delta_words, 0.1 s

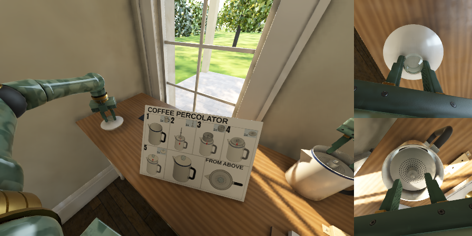R 517 323 213, 0 100 1, 34 1 -94, 44. L -375 419 521, 1 100 1, 93 -1 36, 33. Base. Camera 516, 0 62 78, 100 0 0

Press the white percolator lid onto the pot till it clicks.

R up 13 tipaway 0 L right 27 up 48 away 2 tipaway 0 close 10 B500500500
